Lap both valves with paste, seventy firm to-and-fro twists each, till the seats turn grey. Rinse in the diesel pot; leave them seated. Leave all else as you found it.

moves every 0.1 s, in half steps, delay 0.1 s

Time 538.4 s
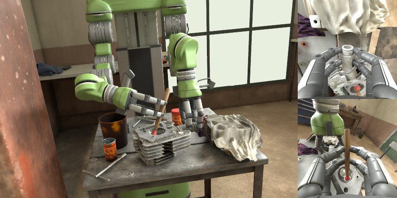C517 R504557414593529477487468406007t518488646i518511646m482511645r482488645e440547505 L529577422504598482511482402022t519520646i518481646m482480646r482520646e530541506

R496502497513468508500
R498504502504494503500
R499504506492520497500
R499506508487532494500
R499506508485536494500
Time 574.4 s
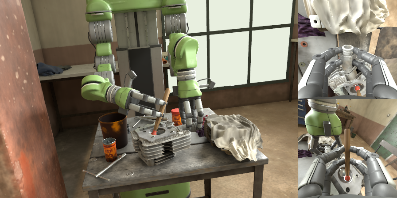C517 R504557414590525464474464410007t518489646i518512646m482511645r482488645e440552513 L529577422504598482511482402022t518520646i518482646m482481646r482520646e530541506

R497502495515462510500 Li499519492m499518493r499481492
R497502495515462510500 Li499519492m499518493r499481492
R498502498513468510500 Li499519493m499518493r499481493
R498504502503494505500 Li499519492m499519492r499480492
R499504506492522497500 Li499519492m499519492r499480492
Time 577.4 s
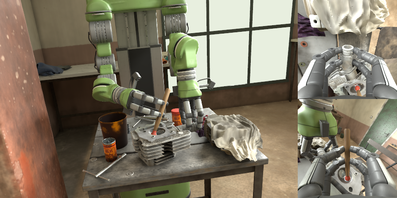C517 R504557414581516444454459421007t518489646i518512646m482511646r482488645e441558524 L528577422504598482511482402022t518520646i518482646m482481646r482520646e530541506

R497502495517464510500 Li499519492m499518493r499481492
R497502495515464510500 Li499519492m499518493r499481492
R497502495515462510500 Li499519492m499518493r499481492
R497502495515462510500 Li499519493m499518493r499480492
R497502495515464510500 Li499519493m499519493r499480492
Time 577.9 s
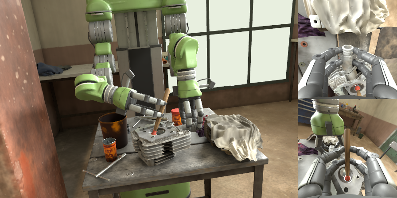C517 R504557414593529478487469406007t518489646i518512646m482511646r482488645e440546504 L529577422504598482511482402022t518520646i518482646m482481646r482520646e530541506

R498502498513468510500 Li499519493m499519493r499480492
R498504502504494503500 Li499519492m499519493r499480492
R499506506492520497500 Li499519492m499519493r499480492
R499506508485534494500 Li499519493m499519493r499480492
R499506508485536492500 Li499518493m499518493r499480492
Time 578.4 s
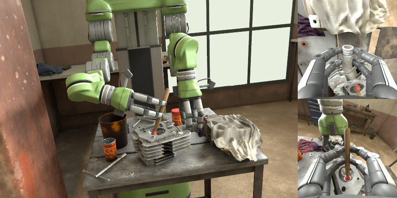C517 R504557413594533491500474404007t519489646i518512646m482511646r482488645e440539496 L529577422504598482511482402022t518520646i518482646m482481646r482520646e530541506

R501506506485536492500 Li499519493m499518493r499480492
R501506506485536492500 Li499519493m499518493r499480492
R501506506485538492500 Li499519493m499518493r499480492
R501506506485538492500 Li499519493m499518493r499480492
R501506506485536492500 Li499519493m499518493r499480492
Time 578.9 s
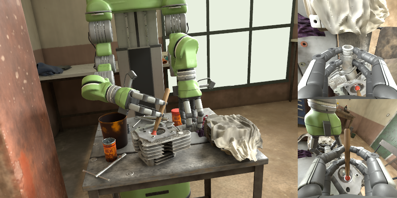C517 R504557414587522456466462414007t519489646i518512646m482511646r482488645e441554517 L529577422504598483511482402022t518520646i518482646m482481646r482520646e530540506

R501506504485536492500 Li499519493m499518493r499480492
R501506504485538492500i501463475m501466480r501535478 Li499519493m499518493r499480492
R503506505485538492500i501463475m501467480r501535478 Li499519493m499518493r499480492
R503506505483538492500 Li499519493m499518493r499480492
R501506504485532492500i501463476m501466480r501535479 Li499519493m499518493r499480492
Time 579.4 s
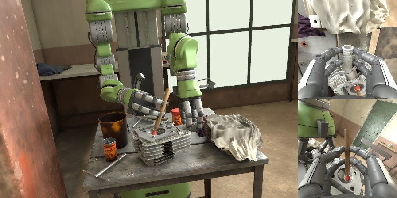C517 R504557414569508428438456436007t519489646i518512646m482511646r482488645e442562533 L529577422504598482511482402022t518520646i518482646m482481646r482520646e530540506

R498504502496508497500i501463475m501467480r501535478 Li499519493m499518493r499481492
R496502499509480505500i501463475m501467480r501535478 Li499519493m499518493r499481492
R494502497515468508500i501463475m501467480r501535478 Li499519493m499518493r499480492
R494502497515464508500i501463476m501466480r501535479 Li498519492m499518493r499481492
R494502497515464510500i501463476m501467480r501535479 Li498519492m498518493r499481492
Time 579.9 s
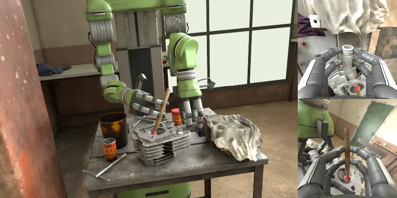C517 R504557414569508428438456435007t518489646i518512646m482511646r482488645e442562533 L529577422504598482511482402022t518520646i518482646m482481646r482520646e530540506

R494502497515462510500i501463476m501466480r501535479 Li498519492m498518493r499481492
R496502497515464508500i501463475m501467480r501535478 Li498519493m498518493r498480492
R496502497515464508500i501463475m501467480r501535478 Li498519493m498519493r498480492
R496502497515462510500i501463475m501466480r501535478 Li498519493m498519493r498480492
R497502495515462510500i501463475m501466479r501535478 Li498519493m498519493r498480492
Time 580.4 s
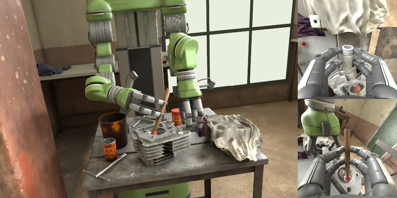C517 R504557414587522457466463414007t518489646i518512646m482511646r482488645e441554517 L529577422504598482511482402022t518520646i518482646m482481646r482520646e530541506

R497502495515464510500i501463475m501467479r501535478 Li498519492m498518493r498480492
R497502495515464510500i501463475m501467480r501535478 Li498519492m498518493r498480492
R499502496515462510500i501463475m501467480r501535478 Lt501487496i498519493m498518493r498480492
R498502498513468510500i501463475m501467480r501535478 Li498519493m498518493r498480492
R498504502503494505500i501463475m501467480r501535478 Li498519493m498518493r498480492
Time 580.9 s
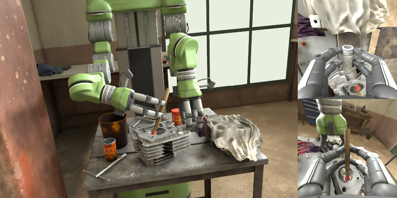C517 R504557413594532492501473404007t519489646i518512646m482511645r482488645e440539496 L529577422504598482511482402022t519520646i518482646m482481646r482520646e530541506

R499506506492520497500i501463475m501467480r501535478 Li498518492m498518493r498481492
R499506508487534494500i501463475m501467480r501535478 Lt500488496i498518493m498517494r498482493
R499506508485536492500i501463475m501466480r501535478 Lt500489496i498517494m498516494r499483493
R501506506485536492500i501463475m501466479r501535478 Li499516494m499516494r499483493
R501506506485536492500i501463475m501466479r501535478 Li499516494m499515495r499483494
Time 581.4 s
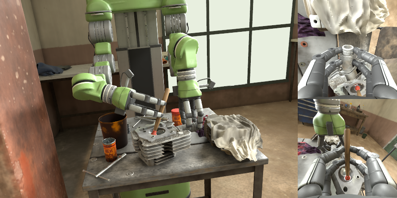C517 R504557414593529477486469406007t519489646i518512646m482511646r482488645e440546505 L528577422504598482511482402022t519520646i518482646m482481646r482520646e530541506

R501506506485536492500i501463475m501467479r501535478 Li499516494m499515495r499483494
R501506506485538492500i501463475m501466479r501535478 Li499516494m499515495r499483494
R501506506485538492500i501463475m501466479r501535478 Li499515494m499515494r499483494
R503506505485536492500i501463475m501466479r501535478 Li499515494m499515494r499484494
R503506505485536492500i501463475m501466479r501535478 Li499515494m499515495r499484494
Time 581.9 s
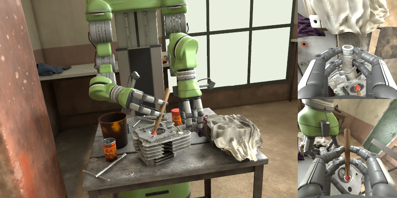C517 R504557414581517444454459421007t519489646i518512646m482511646r482488645e441558525 L529577422504598483511482402022t519520646i518482646m482481646r482520646e530540506

R501506504485538492500i501463475m501466479r501535478 Li499515494m499515495r499484494
R501506504483538492500i501463475m501466479r501535478 Li499516494m499515495r499483494
R501506504485536492500i501463475m501467479r501535478 Li499516494m499515494r499483494
R499506504491522495500i501463475m501467480r501535478 Li499516494m499515494r499483494
Ri501463475m501467480r501535478 Li499516494m499515495r499483494
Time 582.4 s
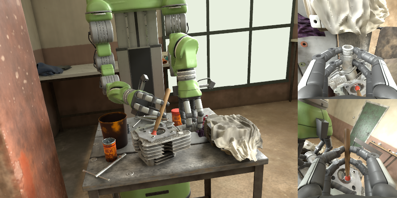C517 R504557414561503421431455444007t519489646i518512646m482511646r482488645e443563538 L529577422504598482511482402022t519520646i518482646m482481646r482520646e530540506

Ri501463475m501466479r501535478 Li499516494m499515495r499483494
R500504502500502500500i501463475m501466479r501535478
Ri501463475m501466479r501535478
Ri501463475m501466479r501535478
R498504500502498502500i501463475m501466479r501535478
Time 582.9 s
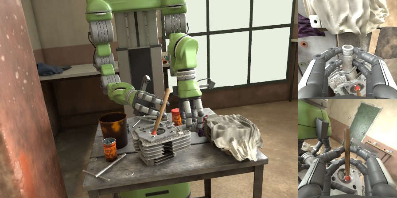C517 R504557414556500417426455450007t519489646i518512646m482511646r482488645e443563539 L529577422504598482511482402022t519520646i518482646m482481646r482520646e530540506

R496504499505486505500i501463475m501466479r501535478
R496502497511472508500i501463475m501466479r501535478
R494502497515466508500i501463475m501466479r501535478
R494502497515464508500i501463475m501467479r501535478
R494502497515462510500i501463475m501467479r501535478
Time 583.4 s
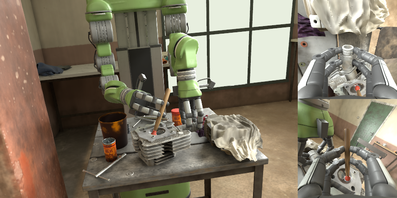C517 R504557414569508428438456436007t519489646i518512646m482511646r482488645e442562533 L529577422504598482511482402022t519520646i518482646m482481646r482520646e530540506

R494502497517462510500i501463475m501467479r501535478
R494502497515464510500i501463475m501467480r501535478
R496502497515464508500i501463475m501467480r501535478
R497502495517464510500t499525485i501463475m501467480r501535478
R497502495515462510500i501463475m501467480r501535478
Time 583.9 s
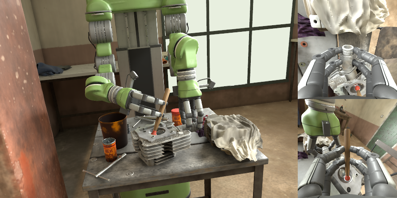C517 R504557414588522457466462414007t519489646i518512646m482511645r482488645e441555517 L529577422504598482511482402022t519520646i518482646m482481646r482520646e530541506

R497502495515462510500i501463475m501467480r501535478
R497502495515464510500i501463475m501467480r501535478
R497502495515464510500i501463475m501467480r501535478
R498502498513468510500i501463475m501467480r501535478
R498504500503492505500i501463475m501467480r501535478
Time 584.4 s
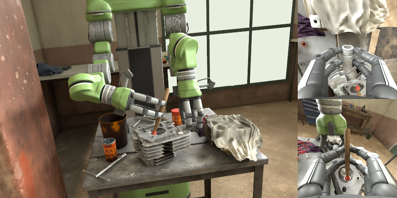C517 R504557413594532492500474404007t518489646i518512646m482511645r482488645e440539496 L529577422504598482511482402022t519520646i518482646m482481646r482520646e530541506

R499506504492520497500i501463475m501467480r501535478
R499506508485534494500i501463475m501467480r501535478
R499506508485536492500i501463476m501467480r501535479
R501506508485536492500i501463476m501466480r501535479
R501506506485536492500i501463476m501466480r501535479
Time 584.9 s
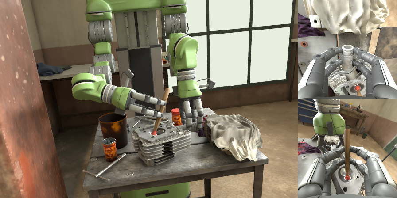C517 R504557414593529477486469406007t518489645i518512646m482511646r482488645e440546505 L528577422504598482511482402022t519520646i518482646m482481646r482520646e530541506

R501506506485536492500i501463475m501466479r501535478
R501506506485538492500i501463475m501466479r501535478
R501506506485538492500i501463475m501466479r501535478
R503506506485536492500i501463475m501466479r501535478
R503508505485538492500i501463475m501466479r501535478
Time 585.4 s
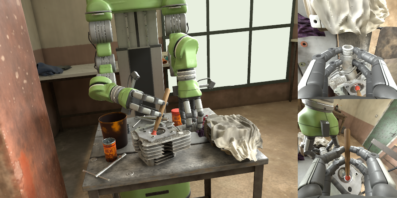C517 R504557414581517444454459421007t518489645i518512646m482511646r482488645e441558525 L529577422504598482511482402022t519520646i518482646m482481646r482520646e530540506

R501508504485538492500i501463475m501466479r501535478
R501506504483538492500i501463476m501466480r501535479
R501506504485532492500i501463475m501466479r501535478
R500506502496508499500i501463475m501466479r501535478
R496504499509480505500i501463475m501466479r501535478
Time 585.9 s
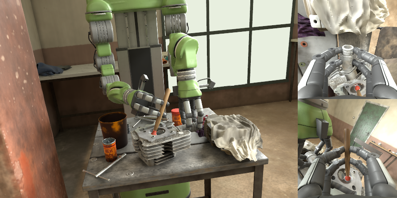C517 R504557414560502420429455446007t518489645i518512646m482511646r482488645e443563537 L529577422504598482511482402022t519520646i518482646m482481646r482520646e530540506

R494502497515466508500i501463475m501466479r501535478
R494502497515464508500
R494502497515464508500
R494502497515464510500
R496502497515464510500 Li500515495r500484494
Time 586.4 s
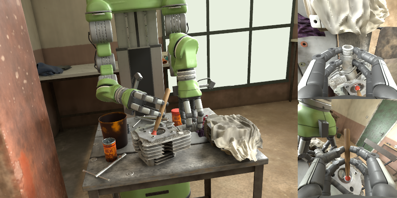C517 R504557414578514439449458425007t518489646i518512646m482511646r482488645e442560527 L529577422504598482511482402022t519520646i518482646m482481646r482520646e530540506

R496502497515464510500
R497502495515462510500
R497502495515462510500
R497502495515464510500
R497502495515464510500
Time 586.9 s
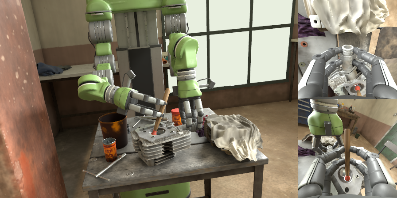C517 R504557414592527471480466408007t518489645i518512646m482511646r482488645e440549508 L529577422504598482511482402023t519520646i518481646m482481646r482520646e530541506

R497504495515464510500
R498502498513468508500
R498504502503492505500
R499506506492520499500
R499506508485534494500
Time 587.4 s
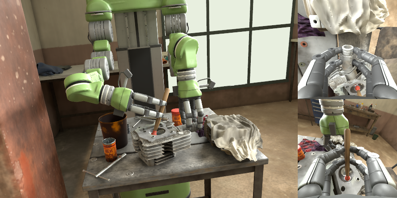C517 R504557413594534498507476403007t518489645i518512646m482511646r482488645e440536493 L529577422504598482511482402023t519520646i518481646m482480646r482520646e530540506

R499506508485536492500
R501506506485536492500
R501506506485536492500
R501506506485536492500
R501506506485538492500
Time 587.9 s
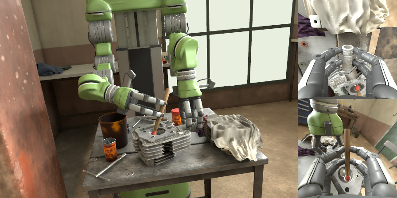C517 R504557414591526466476465409007t518489645i518512646m482511646r482488645e441552513 L529577422504598483511482402023t519520646i518481646m482481646r482520646e530540506

R501506506485538492500
R501506506485536492500
R501506504483536492500
R503508505483538492500
R503508505485538492500
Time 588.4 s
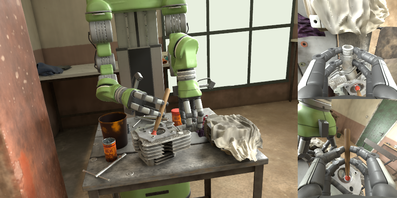C517 R504557414574511433443457430007t518489645i518512646m482511646r482488645e442561531 L529577422504598483511482402023t519520646i518481646m482481646r482520646e530540506

R501506504487536492500
R501506504491522495500
hold
hold
R496504499505486505500
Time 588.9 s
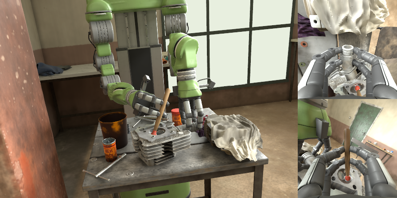C517 R504557414556500417426455450007t518489645i518512646m482511646r482488645e443563538 L529577422504598482511482402023t519520646i518481646m482481646r482520646e530540506

R494502497513472508500
R494502497515466508500
R494502497515464508500
R494502497515462510500
R494502497515462510500
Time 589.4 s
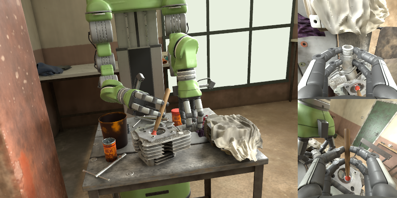C517 R504557414573511433443457430007t518489645i518512646m482511646r482488645e442561531 L529577422504598482511482402023t519520646i518481646m482481646r482520646e530540506

R496502497515464510500
R496502497515464510500
R497502495515462510500
R497502495515462510500
R497502495515464510500
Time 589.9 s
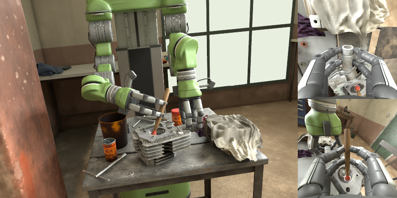C517 R504557414589523460470463412007t518489645i518512646m482511646r482488645e440552513 L529577422504598482511482402023t519520646i518481646m482481646r482520646e530540506

R497502495515464510500
R497504495515464510500
R498502498513468510500t500525486
R498504502503492505500
R499506504492520497500
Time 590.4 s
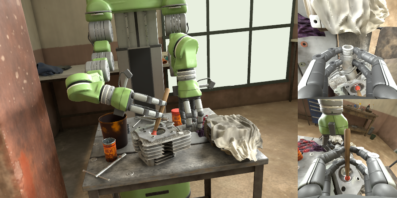C517 R504557413594534497506476403007t518489645i518512646m482511646r482488645e440536492 L529577422504598482511482402023t519520646i518481646m482481646r482520646e530541506

R499506508487534494500
R499506508485536492500
R501506508485536492500
R501506506485536492500
R501506506485538492500
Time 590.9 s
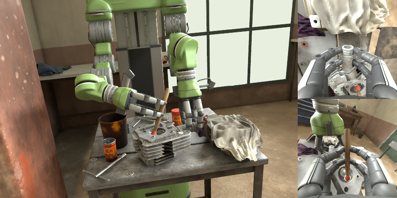C517 R504557414591527470480466408007t518489645i518512646m482511646r482488645e440549509 L529577422504598483511482402023t519520646i518481646m482481646r482520646e530540506

R501506506485538492500
R501506506485536492500
R503506505485536492500
R503506505485538492500
R501506506483538492500
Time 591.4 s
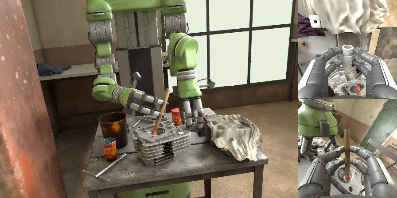C517 R504557414578514438448458425007t518489645i518512646m482511646r482488645e442559528 L529577422504598483511482402023t519520646i518482646m482481646r482520646e530540506

R501506504483536492500
R501506504487532492500
R500504502498508498500
R496504499507480505500
R494502497513468508500
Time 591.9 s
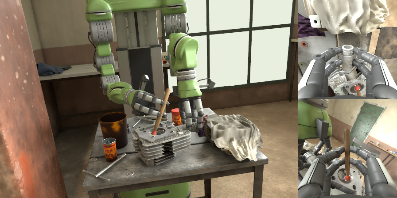C517 R504557414560503420430455445007t518489645i518512646m482511646r482488645e443563537 L529577422504598482511482402023t519520646i518482646m482481646r482520646e530540506

R494502497515464508500
R494502497515464510500
R494502497515464510500
R496502497515464510500
R497502495515462510500
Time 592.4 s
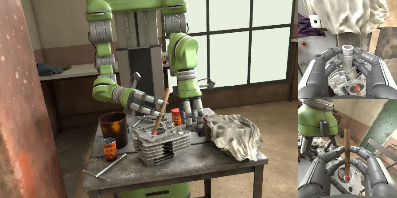C517 R504557414581517444454459421007t518489645i518512646m482511646r482488645e441558524 L529577422504598482511482402023t519520646i518481646m482481646r482520646e530540506

R497502495517462510500
R497502495517464510500
R497502495515464510500
R497502495515464510500 Lt499489496i501515494m501515495r501484494
R497502495515464510500
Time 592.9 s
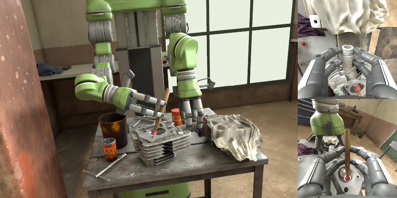C517 R504557414592528474483468407007t518489645i518512646m482511646r482488645e440546504 L529577422504598482511482402023t519520646i518481646m482481646r482520646e530541506

R496502497513468508500 Li501515494m501515495r501484494
R498504502502492502500 Li501515494m501515495r501484494
R499506506490520497500 Li501516494m501515495r501484494
R499506508487534494500
R499506508487536492500 Lt500488496i501516495m501515495r501483494
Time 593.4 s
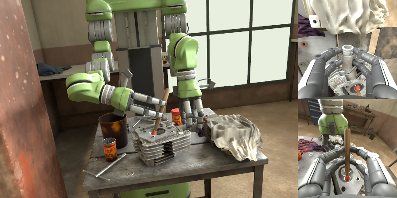C517 R504557413594532490499473404007t518489645i518512646m482511646r482488645e440540497 L529577422504598482511482402022t518520646i518482646m482480646r482520646e530540506

R501506506485536492500 Li501516495m501515495r501483494
R501506506485536492500 Lt500488495i501516494m501515495r501483494
R501506506485536492500
R501506506485536492500 Li501515494m501515495r501484494
R501506506485538492500
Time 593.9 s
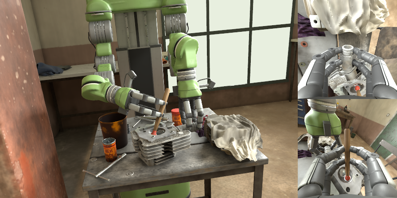C517 R504557414587522457467462414007t518489645i518512646m482511646r482488645e441554517 L529577422504598483511482402022t518520646i518482646m482480646r482520646e530540506

R503506506485538492500 Li501517493m501516494r501482493
R503506505485538492500 Lt500487495i501518493m501517494r501482493
R503506505485538492500 Li501518493m501518494r501481493
R501506504483538492500
R501506504485534492500
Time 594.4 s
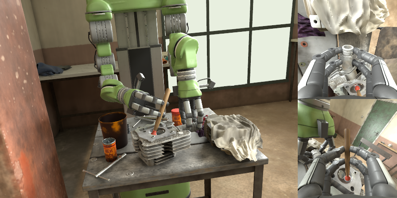C517 R504557414569508428437456436007t518489645i518512646m482511646r482488645e442562534 L529577422504598483511482402022t518520646i518482646m482481646r482520646e530540506

R501506504491522495500
hold
hold
hold
R496504499505486505500
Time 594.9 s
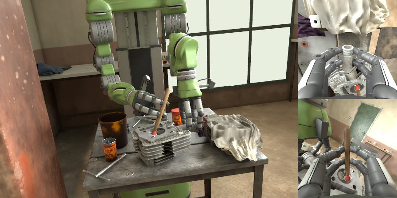C517 R504557414556500417426455450007t518489645i518512646m482511646r482488645e443563539 L529577422504598482511482402022t518520646i518482646m482481646r482520646e530540506

R494502497513470508500
R494502497515464508500
R494502497515464508500 Li501517493m501517493r501482493
R494502497515464510500
R496502497515462510500
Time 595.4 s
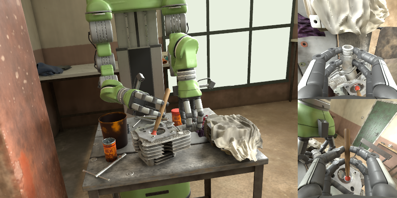C517 R504557414574511433443457430007t518489646i518512646m482511646r482488645e442561531 L529577422504598482511482402022t518520646i518482646m482481646r482520646e530540506

R497502495515462508500
R497502495515464508500
R496502497515464510500
R497502495515464510500
R497502495515462510500
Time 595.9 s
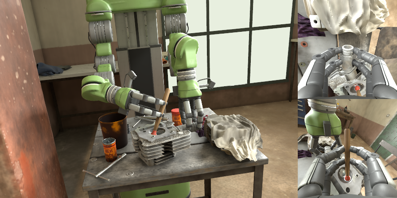C517 R504557414590524463473464411007t518489645i518512646m482511646r482488645e440552513 L529577422504598482511482402022t518520646i518482646m482481646r482520646e530541506

R497502495515462510500
R497502495515464510500
R499502496513468510500
R498504500503492505500
R499506506492520497500
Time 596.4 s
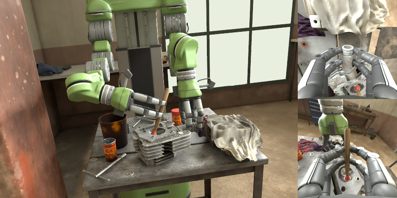C517 R504557413594533495504475403007t518489645i518512646m482511646r482488645e440536492 L529577422504598482511482402022t518520646i518482646m482481646r482520646e530541506

R499506510487534494500
R499506508485536492500t500524487r500535479 Lt500486495i500518493m500518493r500481492
R501506506485536492500
R501506506485536492500
R501506506485536492500
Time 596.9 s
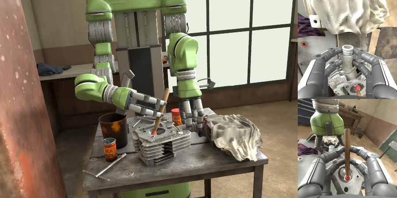C517 R504557414591527470480466408007t519489646i518512646m482511646r482488645e440549509 L529577422504598482511482402022t518520646i518482646m482481646r482520646e530540506

R501506506485538492500
R503506506485538492500
R503506506483538492500
R501506504485536492500
R501506504485536490500
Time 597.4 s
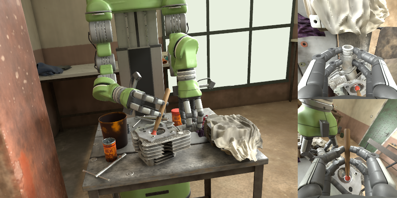C517 R504557414577514438448457426007t519489646i518512646m482511646r482488645e442560528 L529577422504598483511482402022t518520646i518482646m482481646r482519646e530540506

R503506505485538492500
R503506505487534492500
R500504502496508497500
R496504499507480505500
R494502497513466508500
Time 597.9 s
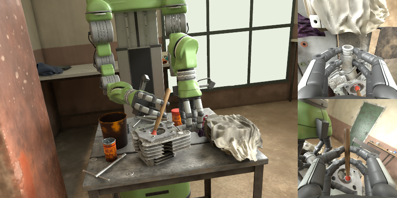C517 R504557414560503420429455445007t519488646i518512646m482511646r482488645e443563537 L529577422504598482511482402022t518520646i518482646m482481646r482519646e530540506

R494502497515464508500
R494502497515464508500
R496502497515464510500
R497502495515462510500
R497502495515462510500
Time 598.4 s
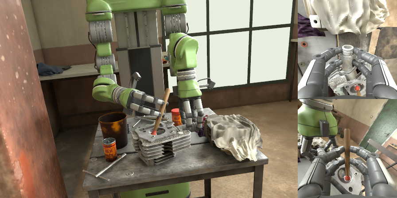C517 R504557414580515441451458423007t519488646i518512646m482511646r482488645e441559524 L529577422504598482511482402022t518520646i518482646m482481646r482519646e530540506

R496502497515464510500
R497502495515464510500
R497502495515462510500
R497502495515464510500
R499502496515464510500
